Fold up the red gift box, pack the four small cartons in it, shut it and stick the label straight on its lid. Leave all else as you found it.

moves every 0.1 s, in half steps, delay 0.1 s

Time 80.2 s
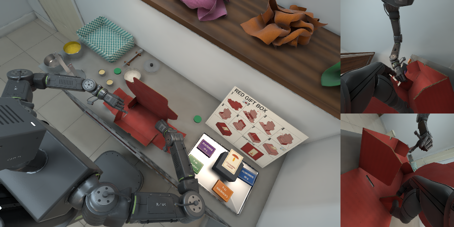C565 R509731334516590540418489557000t515529591i517541591m506538553r492536547l482535542e533671235 L453710351563577488444556561059t513510603i513414605m505463563r492466556l482467551e342675367

hold
hold
Lt504498501i500495498m500500501
Lt528480501i502485494m499499514r500500504
Lt548455491i505478489m498478537r499494526l500500512
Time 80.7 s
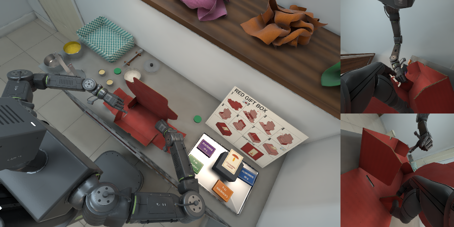C565 R509731334516590540418489557000t515529591i517541591m506538553r492536547l482535542e533671235 L453710352563577487444556561057t520507605i513412604m505464566r492466557l482467551e342675367

Lt546432474i507472482m498434538r495460545l494482533
Lt516423461i508478483m499416514r494423530l484447531
Lt491442466i505485486m500427487r495421504l484433511
Lt482467481i503492492r498449485l486448492
